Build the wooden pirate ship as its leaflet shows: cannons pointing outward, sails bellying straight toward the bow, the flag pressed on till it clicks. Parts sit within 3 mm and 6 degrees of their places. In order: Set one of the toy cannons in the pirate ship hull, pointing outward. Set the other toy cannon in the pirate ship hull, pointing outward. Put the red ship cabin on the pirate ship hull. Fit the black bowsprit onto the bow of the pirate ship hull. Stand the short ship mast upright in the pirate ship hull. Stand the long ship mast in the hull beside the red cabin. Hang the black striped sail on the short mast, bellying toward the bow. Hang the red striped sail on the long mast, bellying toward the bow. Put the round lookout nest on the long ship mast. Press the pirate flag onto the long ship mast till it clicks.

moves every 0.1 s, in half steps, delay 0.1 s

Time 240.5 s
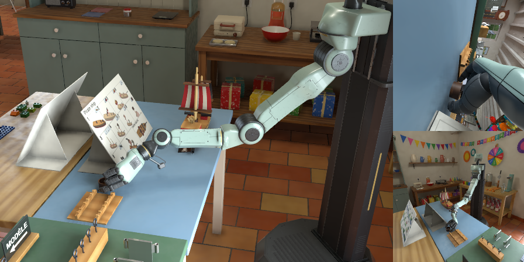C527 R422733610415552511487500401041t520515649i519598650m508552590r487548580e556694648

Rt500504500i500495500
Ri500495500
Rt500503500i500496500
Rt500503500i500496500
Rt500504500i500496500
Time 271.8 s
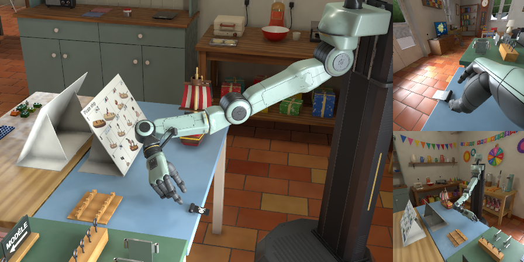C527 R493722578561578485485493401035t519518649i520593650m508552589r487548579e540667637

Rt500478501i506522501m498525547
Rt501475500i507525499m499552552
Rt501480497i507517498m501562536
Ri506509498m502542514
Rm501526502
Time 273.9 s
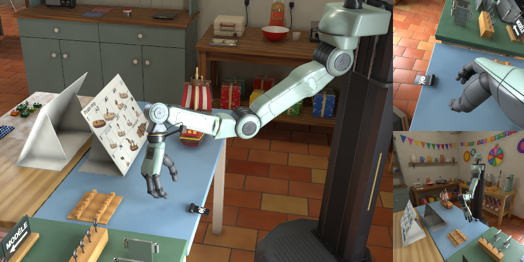C527 R481719589536591518448536423056t519521649i531596650m508597650r487548579e549680632

R473472534527538534500t500508500i500489500m500489500
R476468537523538535500t500508500i500489500m500490500
R479464540522538537500t500502500i500494500m500495500
R484460545520540538500t500503500i500496500m500496500
R489456545516540539500t500503499i500497499m500498499
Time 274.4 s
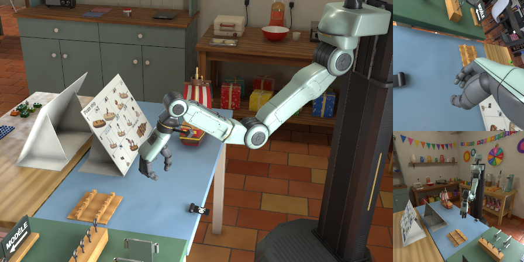C527 R473711600514595529414526457032t519530649i531581650m508582650r487548579e557688629

R496452547514540540500t500499500i500499500m500499500
R505452549512540538500t500501500i500499500m500499500
R512452553508540539500t501506499i499497499m500497499r500500499
R519452555506540540500t500501500i499500500m500499500r500500501
R526452557505540542500i500501500r500500501
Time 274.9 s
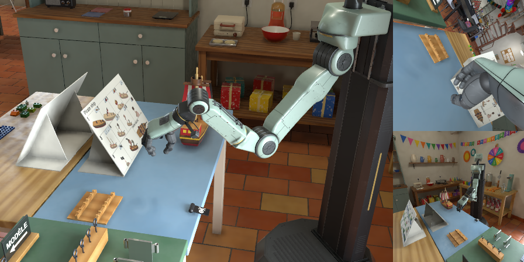C527 R473697614491593536400492496024t520535648i530578649m508579649r487548579e566698628

R533452559503538543500
R541454559503536543500
R548456561501536544500
R551460557500532542500
R550464554499528538500
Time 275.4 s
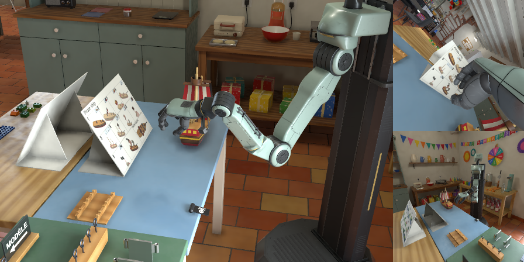C527 R483684630467585542417453529028t519533649i531580650m508579650r487548580e579708631

R545472545499522532500
R538478534502518527500
R529486525501512518500
R520490517502508512500
R509494510
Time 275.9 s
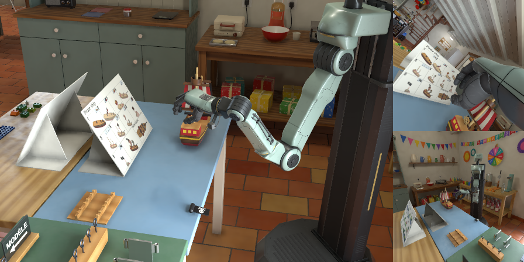C527 R493676641454575547437435542028t519533649i531580650m508579650r487548580e590715635

R503500503501502502500
hold
hold
hold
B500500502
B500500506
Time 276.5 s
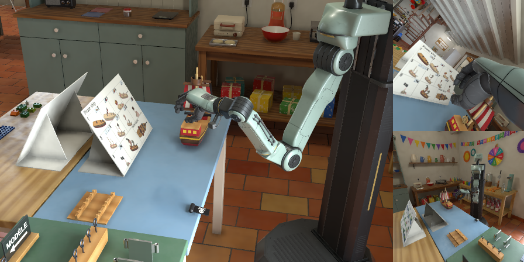C527 R493676642453574548439433543028t519533649i531580650m508579650r487548580e592716636

B500500512
B500500518
B500500524
R499500498 B500500529
B500500534
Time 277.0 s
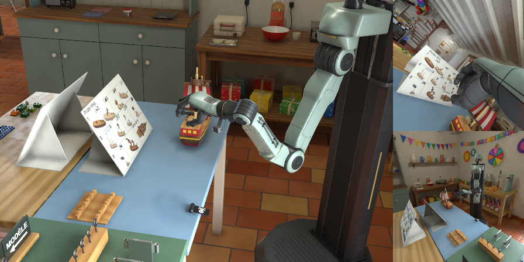C527 R495676632450574545437433539028t519533649i531580650m508579650r487548580e593716633

B500500539
B500500544
B500500548
R501500497 B500500552
B500500556
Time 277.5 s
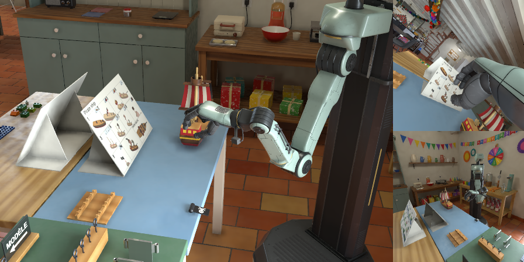C527 R503676607443574536431433528028t519533649i531580650m508579650r487548580e599716624

B500500559
B500500561
B500500564
B500500566
B500500567
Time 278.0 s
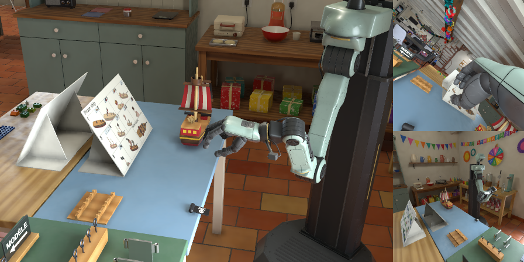C527 R522676574436574522426433511028t519533649i531580650m508579650r487548580e611716614

B500500568
B500500569
B500500569
B500500569
B500500567
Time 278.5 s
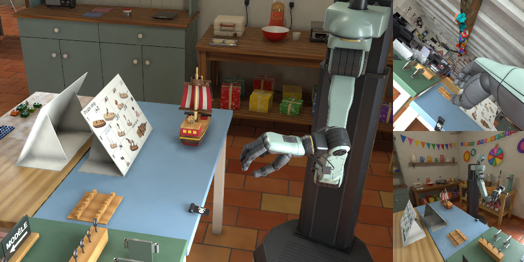C527 R550676544433574504426433492028t519533649i531580650m508579650r487548580e626716605

B500500566
B500500564
B500500562
B500500559
B500500556
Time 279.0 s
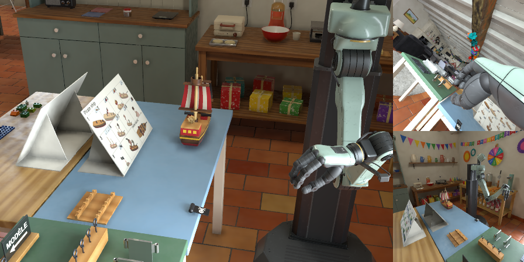C527 R584676523434574488430433474028t519533649i531580650m508579650r487548580e642716601

B500500552
B500500548
B500500544
R498500501 B500500539
B500500534
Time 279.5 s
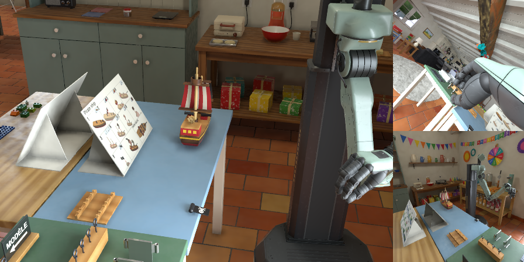C527 R612676513437574476437433461028t519533649i531580650m508579650r487548580e655716601

B500500529
B500500524
B500500518
R498500501 B500500513
B500500507
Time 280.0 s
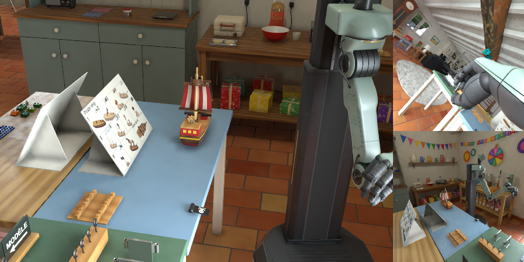C527 R627676510440574470440433455028t519533649i531580650m508579650r487548580e662716602

B501500502
B507500499
B515500499
B522500499
B530500499
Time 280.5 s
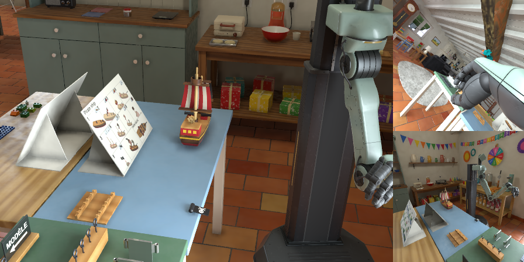C527 R628676506440574469441433455028t519533649i531580650m508579650r487548580e662716599

B537500499
R499500498 B543500500
B548500500
B553500499
B557500499
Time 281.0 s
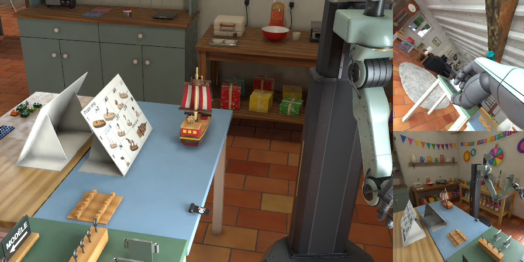C527 R628676483440574469441433455028t519533649i531580650m508579650r487548580e663716578

B559500499
B561500499
B562500499
B561500499
B560500499
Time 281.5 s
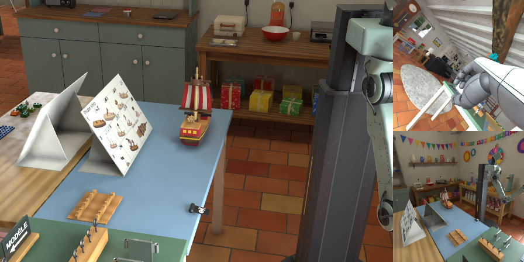C527 R630676450440574470441433455028t519533649i531580650m508579650r487548580e665716545

B557500499
B553500499
B549500499
B544500499
B537500500
